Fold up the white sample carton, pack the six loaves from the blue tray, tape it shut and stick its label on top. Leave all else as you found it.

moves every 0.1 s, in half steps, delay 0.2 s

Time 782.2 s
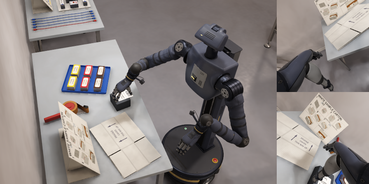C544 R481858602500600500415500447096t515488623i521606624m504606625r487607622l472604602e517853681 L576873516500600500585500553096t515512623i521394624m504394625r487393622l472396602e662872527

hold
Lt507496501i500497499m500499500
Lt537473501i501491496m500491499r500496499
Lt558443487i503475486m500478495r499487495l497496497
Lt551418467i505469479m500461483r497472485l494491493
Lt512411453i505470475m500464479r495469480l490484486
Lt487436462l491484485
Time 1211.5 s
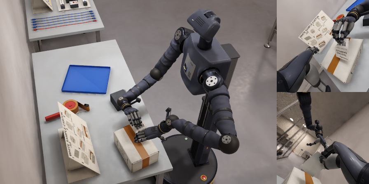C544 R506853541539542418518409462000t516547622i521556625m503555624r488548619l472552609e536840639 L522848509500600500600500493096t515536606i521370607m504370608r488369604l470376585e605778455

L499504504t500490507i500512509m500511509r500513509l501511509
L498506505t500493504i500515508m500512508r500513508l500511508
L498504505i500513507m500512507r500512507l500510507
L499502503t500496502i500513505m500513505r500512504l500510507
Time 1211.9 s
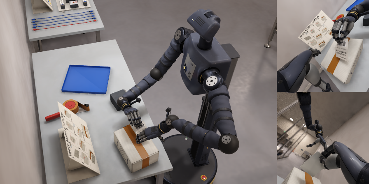C544 R506853541539542418518409462000t516547622i520556625m503555624r488548619l472552609e536840639 L522848509500600500600500493096t515525616i521383618m504382618r488382615l472387596e605779455

Lt500496502i500511502m500513502r500512502l501508505
Lt500493504i500509501m500511501r500512500l501507503
Lt500492504i500512500m500512500r500513500l501509504
Lt500490504i500512500m500512500r500512500l500508503
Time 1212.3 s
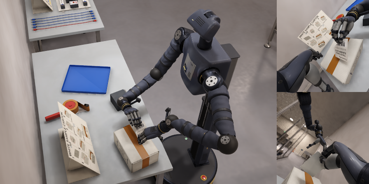C544 R506853541539542418518409462000t516548622i520556625m503555624r488548619l472552609e536840639 L522849510500600500600500493096t515519619i521400625m504397625r488397621l472400605e604779455

Rt504522489i499473485 Lt500488503i500512500m500512500r500513500l500511503
Li500512500m500512500r500513500l500515501
Lt500487501i500512500m500512500r500512500l500513500
Lt500488500i500512500m500512500r500512500l500511500
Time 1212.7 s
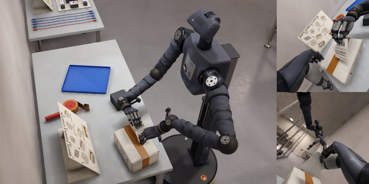C544 R506853541539542418518409462000t516547622i520556625m503555624r488548619l472552609e536840639 L522849510500600500600500493080t515508624i521414625m504412625r488413621l473411609e604779455

Lt500489500i500505500m500511500r500505500l500505500
Lt500490500i500505500m500505500r500505500l500505500
Lt500489500m500504500r500503500
Lt500489500
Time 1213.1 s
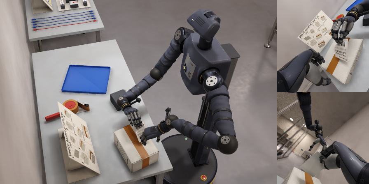C544 R506853541539542418518409462000t516547622i521556625m503555624r488548619l472552609e536840639 L522849510500600500600500493054t515495625i521427625m504425625r488426621l473425609e604779455

Lt500488500
Lt501495499i500503499m500502499
Rt503522489 Lt501486497i500509498m500504499
Lt500496499i500502500m500501500
